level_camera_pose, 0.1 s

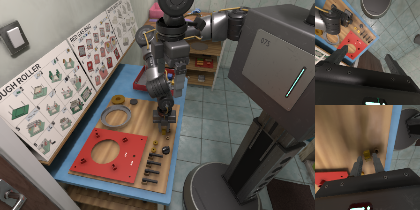R 34 739 602, 0 100 0, 100 0 -2, 30. L 31 292 412, 0 100 0, 33 0 -94, 110. Base. Camera 779, 0 69 73, 100 0 0
R508685400500600500600500498030 L508573353500600500533500406110 B500500500

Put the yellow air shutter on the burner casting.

R508685400500600500600500498000
